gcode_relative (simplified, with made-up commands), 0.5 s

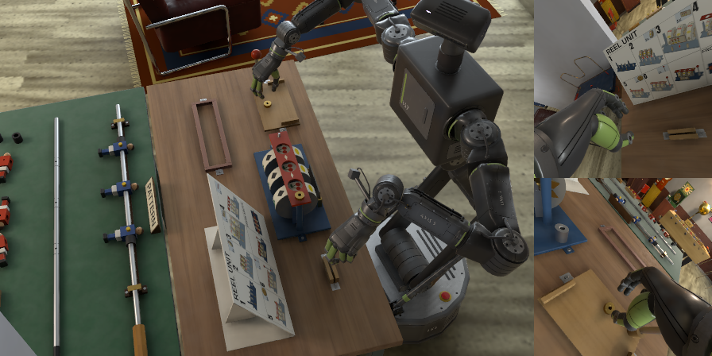R 386 -471 935, 0 1 -100, 98 20 0, 38, tips 15 20 124, 24 73 125, 6 73 125, -10 41 66, -21 39 59. L 469 314 1081, 1 -1 -100, -98 -21 -1, 34, tips 15 -23 124, 24 -72 125, 7 -71 126, -10 -40 66, -21 -39 60. Base. Camera 883 1036 2392, -19 -60 -77, -94 35 -4

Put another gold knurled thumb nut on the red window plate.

T1 G91 G1 X-0.1 Y-4.5 Z-32.7 A0.2 B0.1 C0.6 S37.8
T2 G91 G1 X0.0 Y0.0 Z0.0 A0.0 B0.0 C0.0 S33.5
